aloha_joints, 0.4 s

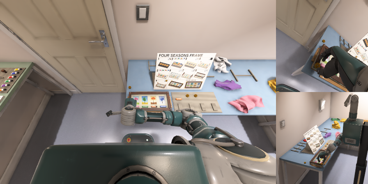R joints 27 21 -84 121 -8 -98 83, 330 63 855, 2 1 -100, 100 1 2, 31, tips 15 24 124, 23 70 125, 6 70 125, -10 40 66, -21 39 59. Torso joints 791. Base. Head 0 62. Camera 116 -2 1494, 47 0 -88, 0 -100 0
[0.478, 0.372, -1.467, 2.108, -0.146, -1.707, 1.447, 0.32, 0.015, 0.024, 0.124, 0.023, 0.070, 0.125, 0.006, 0.070, 0.125, -0.010, 0.040, 0.066, -0.021, 0.039, 0.059, 0.791, 0.000, 0.000, 0.000, 0.001, 1.081]

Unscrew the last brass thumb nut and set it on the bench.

[0.471, 0.372, -1.471, 2.114, -0.152, -1.714, 1.447, 0.33, 0.015, 0.024, 0.124, 0.023, 0.070, 0.125, 0.006, 0.069, 0.125, -0.010, 0.040, 0.066, -0.021, 0.039, 0.059, 0.791, 0.000, 0.000, 0.000, 0.000, 1.081]
